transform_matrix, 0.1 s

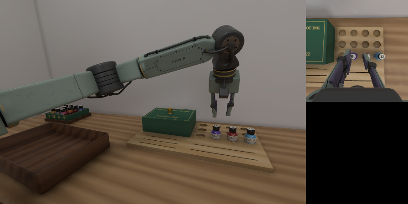R 756 -459 126, 42 0 -91, -2 -100 0, 33. Base. Camera 184 -436 293, 90 38 -23, 38 -92 -6
matrix: 0.906 -0.018 0.423 0.756 -0.018 -1.000 -0.004 -0.459 0.423 -0.004 -0.906 0.126; gripper: 0.033
base: 0.000 0.000 0.000

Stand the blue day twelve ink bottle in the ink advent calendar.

matrix: 0.900 -0.019 0.435 0.756 -0.017 -1.000 -0.009 -0.515 0.435 0.000 -0.901 0.124
